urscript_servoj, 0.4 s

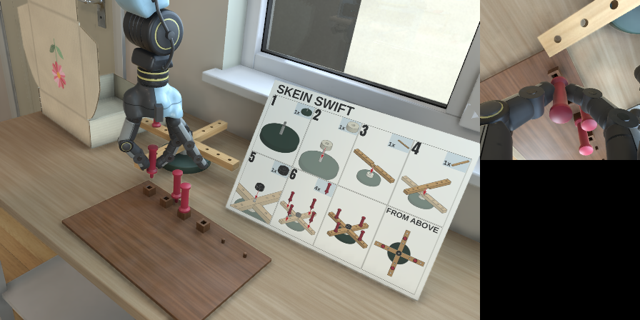R joints -12 35 1 121 -1 25 25, 597 120 92, 0 0 -100, 98 -20 0, 9, tips 0 -17 174, 30 95 176, 0 15 177, -30 104 173. Torso joints 506. Camera 295 -597 560, 52 69 -50, 83 -54 11
servoj([-0.2090, 0.6088, 0.0126, 2.1046, -0.0198, 0.4322, 0.4409])
rq_move(240)
set_thumb([0.000, -0.017, 0.174])
set_index([0.030, 0.095, 0.176])
set_middle([0.000, 0.015, 0.177])
set_ring([-0.030, 0.104, 0.173])
set_torso([0.506])

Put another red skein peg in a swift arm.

servoj([-0.3181, 0.6318, -0.0634, 1.8923, 0.0435, 0.6310, 0.6732])
rq_move(255)
set_thumb([0.000, 0.007, 0.162])
set_middle([0.000, -0.025, 0.154])
set_ring([-0.030, 0.108, 0.170])
